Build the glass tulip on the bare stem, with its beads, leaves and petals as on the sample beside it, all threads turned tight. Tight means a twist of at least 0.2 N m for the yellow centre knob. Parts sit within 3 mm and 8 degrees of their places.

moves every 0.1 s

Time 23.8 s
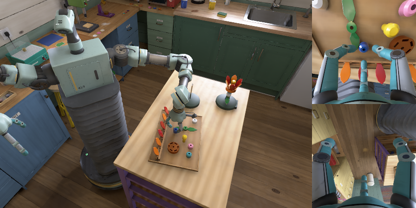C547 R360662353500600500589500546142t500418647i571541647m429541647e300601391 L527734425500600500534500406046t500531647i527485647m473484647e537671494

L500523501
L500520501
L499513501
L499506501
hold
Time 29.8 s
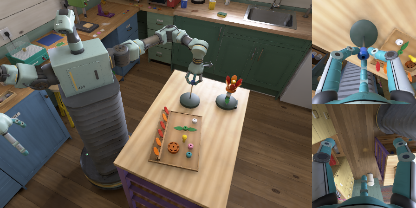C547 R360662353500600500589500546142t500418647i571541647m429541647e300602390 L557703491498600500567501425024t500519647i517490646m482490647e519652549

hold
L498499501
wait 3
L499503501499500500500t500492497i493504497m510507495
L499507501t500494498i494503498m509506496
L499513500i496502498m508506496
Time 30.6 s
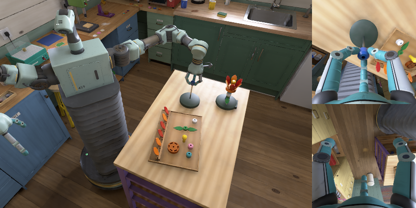C547 R360662353500600500589500546142t500418647i571541647m429541647e300602390 L556705491498600499567500425024t500519647i518490646m482490647e519652550

L499516500501500501500t500495498m507505497
L500519499504500504500i497502499m506505498
L500521499509500508500t500495499
L501522498514501511500
L501522498517501514500
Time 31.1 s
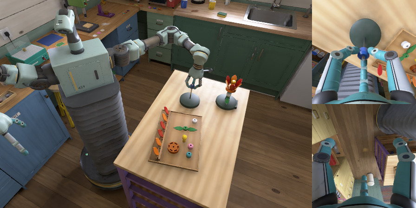C547 R360662353500600500589500546142t500418647i571541647m429541647e300602390 L557712491492599506566510426025t500519647i518490646m482490648e522653545

L501522498519501515500
L501522498519500516500
L501522498520500516500
L500523499519500516500
L499523499516500514500
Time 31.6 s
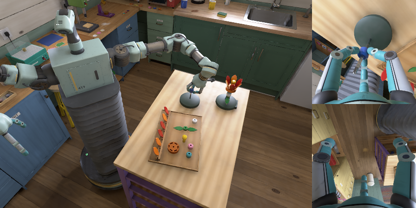C547 R360662353500600500589500546142t500418647i571541647m429541647e300602391 L557720490474593528561538431025t500518647i518489647m480490648e531658528

L498524500513500511500t500497499i495502498m508504496
L498525501
L497526502505500504500
L497525502m509503496
L497522502
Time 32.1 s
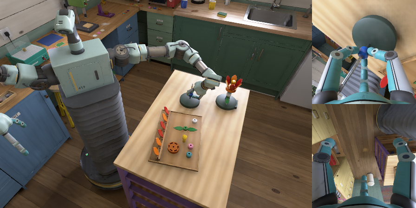C547 R360662353500600500589500546142t500418647i571541647m429541647e300602391 L557730490464584540556554437026t500518647i519489647m480490648e534663519

L497518502
L497514502
hold
hold
hold
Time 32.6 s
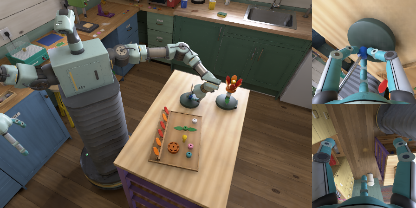C547 R360662353500600500589500546142t500418647i571541647m429541647e300602391 L557735489464584540556554437026t500517646i519488647m481488648e535665518

L497502503
hold
hold
Lt500499500i497501499m504503498
Lt500501500i500501500m500501500
Lt500502500i501500500m499499500
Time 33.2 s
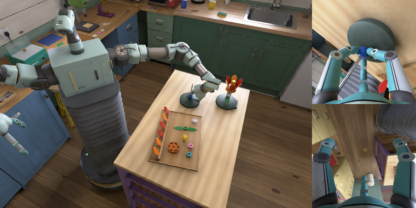C547 R360662353500600500589500546142t500418647i571541647m429541647e300602391 L557735489464584540556554437026t500516645i520488647m480487648e535665517

Lt500504501i503499500m498499500
Lt500505501i504498500m497498500
Lt500510501i507496500m494497499
Lt500518501i509495499m491495498
Lt500521502i506497500m493497499
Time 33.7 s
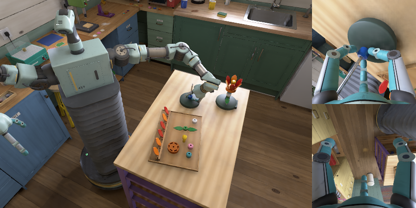C547 R360662353500600500589500546142t500418647i571541647m429541647e300602391 L557735490463584540556555437038t500521644i526484647m475484647e535665518

Lt500522502i503498499
Lt500522504i501500500m498500500
Lt500522505
Lt500522505
Lt500523505
Lt500525506
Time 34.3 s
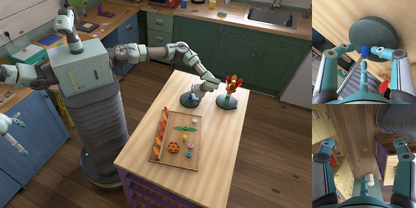C547 R359662353500600500589500546142t500418647i571541647m429541647e300602390 L556735490463584540556555438048t500528643i530483647m470483647e535665518

Lt500526506
Lt500527506
Lt500528505
Lt500529505
Lt500530505
L502502498
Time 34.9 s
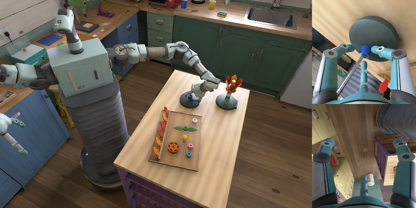C547 R359662353500600500589500546142t500418647i571541647m429541647e300602390 L556734490463584540556554438049t500529644i530483647m470483647e535665518

L505497495t500531505
L508488491t500509503i498501499m502501499
L512477486t500500501i495503499m505503499
L510468476497503500500t500494499m505503499
L503460464493507499500t500492498e506484483
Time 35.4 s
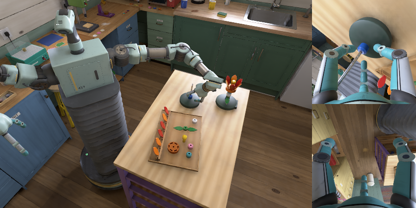C547 R360662353500600500589500546142t500418647i571541647m429541647e300602390 L560729486463584540555554437047t500533647i526485646m474485646e536664514

L492462451487513498500t500494498i497502499m503502499
L483469440481521497500t500499500i499500500m501501500
L477480433477526495500t500498500i497501500m503502500
L474490430475530494500t500500501i499500500m501500500
L472499428474532492500t500501501i501500501m499499501
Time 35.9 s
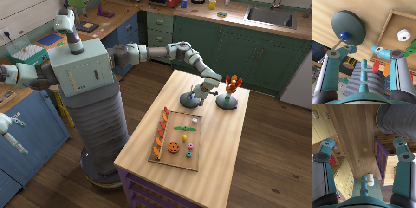C547 R360662353500600500589500546142t500418647i571541647m429541647e300602391 L555719464476593528538535414038t500528646i523486646m477487646e537660510

L470506428475533491500i502499501
L471512432477532490500
L472517437480530490500
L476521447484525491500
L481524458488518493500
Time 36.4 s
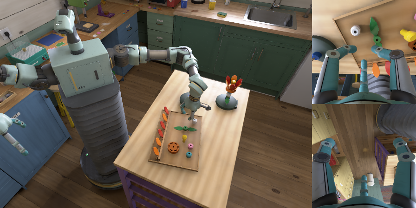C547 R360662353500600500589500546142t500418647i571541647m429541647e300602391 L545724438495600506501506400042t500529647i525486647m476486647e537664504

L486524471492511495500
L491521482496506497500
L495514491498503499500
hold
hold
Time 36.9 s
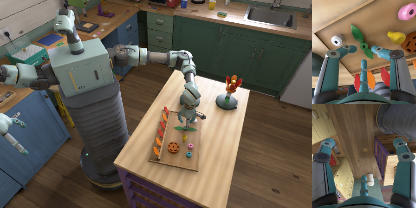C547 R360662353500600500589500546142t500418647i571541647m429541647e300602391 L542732430500600500491500400042t500529647i525486647m475486647e537668500

L499500500
hold
hold
L499499501
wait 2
L499504501500501500500
L500510501500502499500
